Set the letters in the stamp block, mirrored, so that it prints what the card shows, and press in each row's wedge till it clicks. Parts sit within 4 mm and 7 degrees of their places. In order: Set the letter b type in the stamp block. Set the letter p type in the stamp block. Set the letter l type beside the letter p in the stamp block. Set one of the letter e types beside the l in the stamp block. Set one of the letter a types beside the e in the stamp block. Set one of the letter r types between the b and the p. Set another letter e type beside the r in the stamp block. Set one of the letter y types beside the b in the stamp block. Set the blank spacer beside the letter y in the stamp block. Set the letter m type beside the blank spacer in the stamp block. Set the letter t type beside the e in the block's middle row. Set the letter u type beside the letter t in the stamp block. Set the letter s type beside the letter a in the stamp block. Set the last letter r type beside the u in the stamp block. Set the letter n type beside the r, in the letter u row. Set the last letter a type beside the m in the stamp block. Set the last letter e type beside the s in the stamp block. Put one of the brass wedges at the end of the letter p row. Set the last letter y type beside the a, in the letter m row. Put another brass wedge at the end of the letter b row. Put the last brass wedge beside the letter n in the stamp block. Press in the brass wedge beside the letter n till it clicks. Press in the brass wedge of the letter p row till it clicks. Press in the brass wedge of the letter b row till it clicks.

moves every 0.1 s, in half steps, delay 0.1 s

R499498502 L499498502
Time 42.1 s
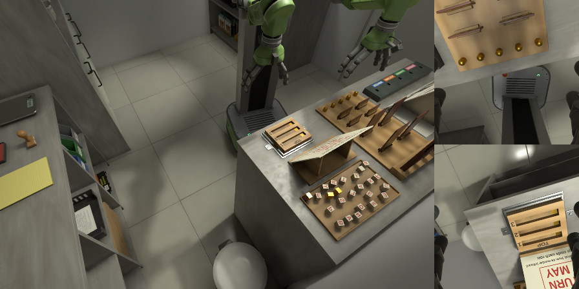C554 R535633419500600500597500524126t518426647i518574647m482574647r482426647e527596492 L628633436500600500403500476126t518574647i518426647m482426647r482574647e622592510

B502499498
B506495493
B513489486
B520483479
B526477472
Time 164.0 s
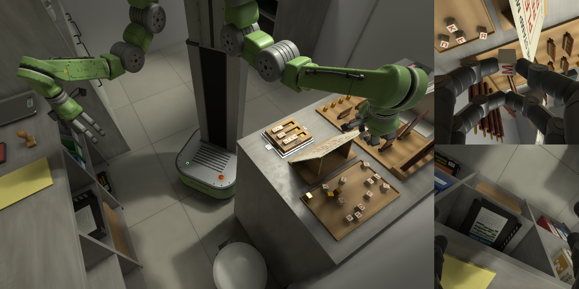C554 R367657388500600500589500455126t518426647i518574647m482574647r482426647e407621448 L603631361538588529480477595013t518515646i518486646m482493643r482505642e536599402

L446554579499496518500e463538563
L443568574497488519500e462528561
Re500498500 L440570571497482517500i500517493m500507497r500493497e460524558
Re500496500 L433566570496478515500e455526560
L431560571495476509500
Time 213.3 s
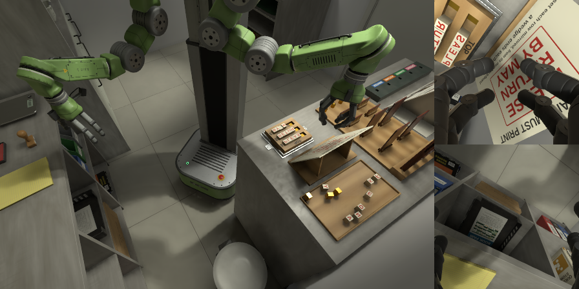C554 R367657388500600500589500455126t518426647i518574647m482574647r482426647e407620448 L591645383489598483594504465024t518520646i518480647m482480647r482520647e530609425

L568442436516428486500
L564460427519424489500
L554482421519422494500
L542502417517420494500
L528518417513418490500
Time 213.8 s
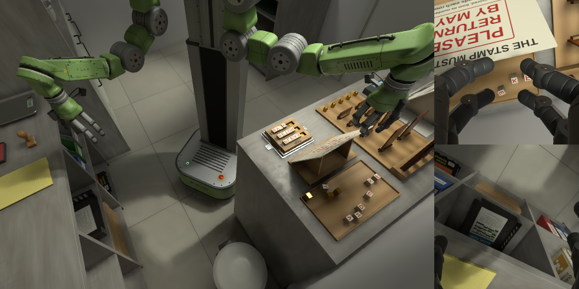C554 R367657388500600500589500455126t518426647i518574647m482574647r482426647e407620448 L609635364504600500594496534024t518520646i518480647m482480647r482520647e547599409

L515532416508418483500
L505544419502420479500
L497552420498422477500
L489560422497422473500
L482568421492422468500
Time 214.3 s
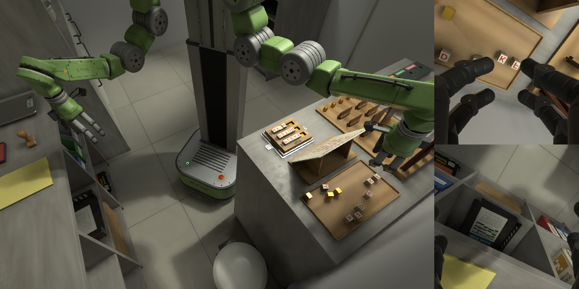C554 R367657388500600500589500455126t518426647i518574647m482574647r482426647e407621448 L612646341515598513543482588024t518520646i518480647m482480647r482520647e552595392

L476574423489426466500
L472576429484428465500e474528452
L470574434482434464500
L472568443483444466500
L478552455486458473500
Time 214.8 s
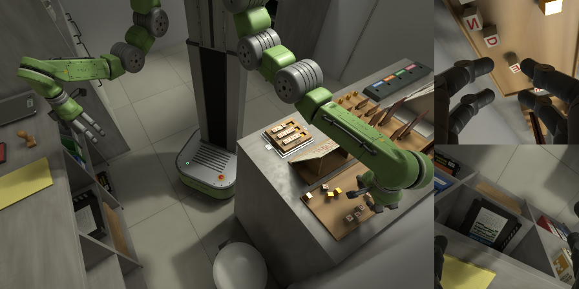C554 R367657388500600500589500455126t518426647i518574647m482574647r482426647e407621448 L606665321534592519474490596024t518520646i518480647m482480647r482520647e547599378

L485536472490474483500
L492520486493486490500
hold
hold
L499498503500500500500
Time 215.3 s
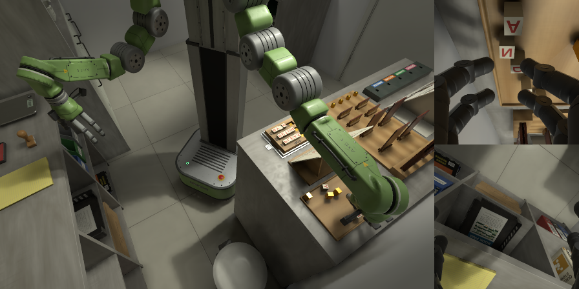C554 R367657388500600500589500455126t518426647i518574647m482574647r482426647e407621448 L604671315541589520456500590024t518520646i518480647m482480647r482520647e545599371

hold
hold
hold
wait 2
L497496503
L497494503
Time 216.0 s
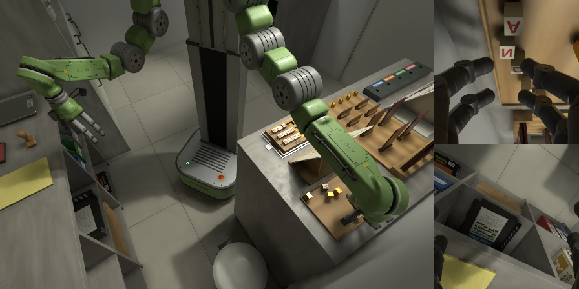C554 R367657388500600500589500455126t518426647i518574647m482574647r482426647e407621448 L604672315541589521456500590024t518520646i518480647m482480647r482520647e545599370

hold
hold
hold
L499508503t500498499i500503499m500504499r500496499
L497516503t500492497i500511496m500512496r500489496
L499518503t500497500i500504499m500504499r500496499
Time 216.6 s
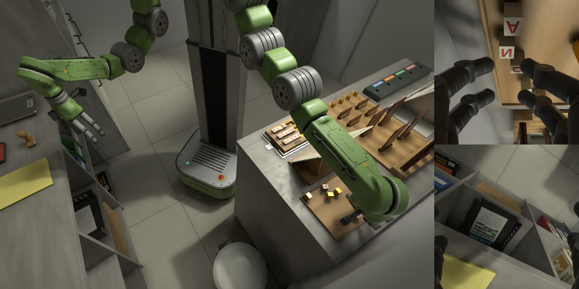C554 R367657388500600500589500455126t518426647i518574647m482574647r482426647e407621448 L604672315540589521456499590024t518520646i518480646m482481647r482520647e545599370

L498514501t500493498i500511496m500510496r500489496
L499510503t500504502i500495502m500494502r500506502
Lt500501501m500498502r500503502
L498504505t500500501i500498502m500498502r500502502
L499498503t500494498i500508498m500507498r500492498
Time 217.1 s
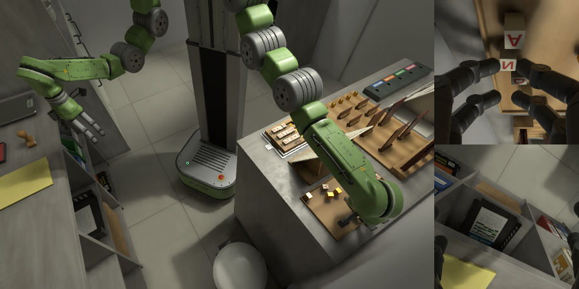C554 R367657388500600500589500455126t518426647i518574647m482574647r482426647e407621448 L603676315541589521456500590016t518517646i518484645m482486645r482515645e545600370

L499482503t500493498i500511497m500510497r500490497
L497466503500502500500t500501501i500499501m500498501r500502501
L496458506499516503500t500495499i500506498m500504499r500496499
L495456509499536507500t500488495i500516493m500512494r500488494
L492470512499558512500t500484492i500522489m500520490r500481490
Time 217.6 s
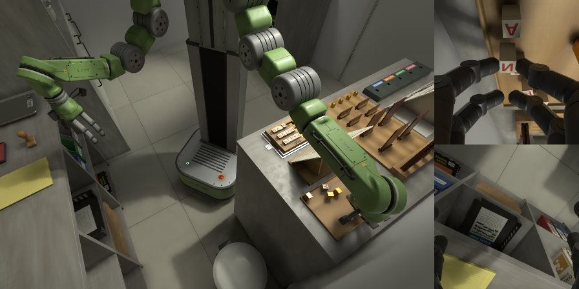C554 R367657388500600500589500455126t518426647i518574647m482574647r482426647e407621448 L603671315541589518460499592013t518515646i518486646m482490645r482510645e544601372

L491484513498576510500m500515492r500485492
L489494514498584505500t500484493i500523489m500516492r500484492
L486498513498586501500
L483500512496582495500
L483502512496574491500
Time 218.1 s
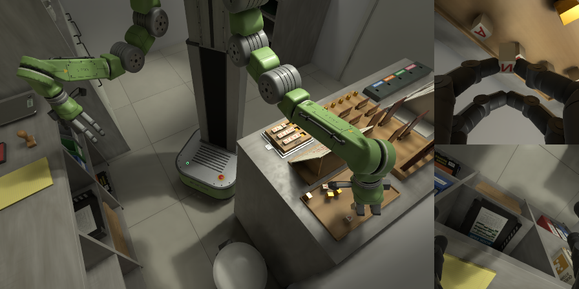C554 R367657388500600500589500455126t518426647i518574647m482574647r482426647e407621448 L600666317537592489528500596010t518513645i518487645m482495643r482506643e538612391

L489504509496554491500
L492508506497534493500
L495520504498516496500
L499534503
L501532502
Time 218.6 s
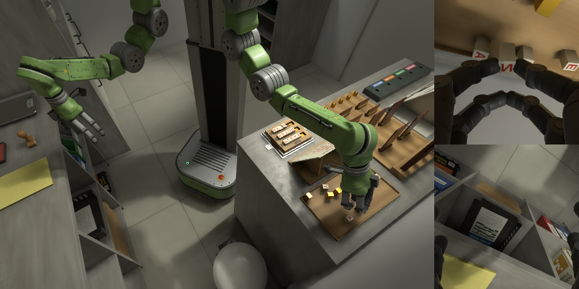C554 R367657388500600500589500455126t518426647i518574647m482574647r482426647e407621448 L597669318534589470566500575010t518513646i518487645m482495643r482506643e534619402

L499526503t500485493i500522490m500515492
L499516503
L499510503
hold
hold
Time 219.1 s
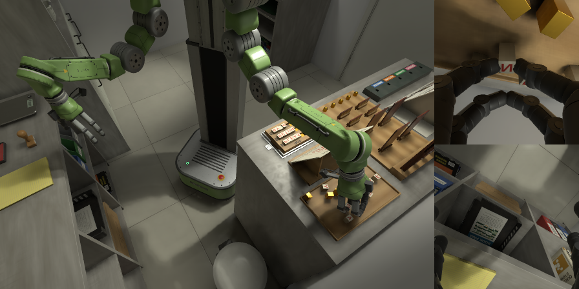C554 R367657388500600500589500455126t518426647i518574647m482574647r482426647e407621448 L598676318534589470566500575010t518513646i518487645m482495643r482505643e534621402

hold
Lt500492497i500512496m500508497r500492497
Lt501500500i500501500m500501500r500499500
Lt500501500i500499500m500499500r500501500
Lt500501500i500499500m500499500r500501500
Lt500502499i500498499m500498499r500502499
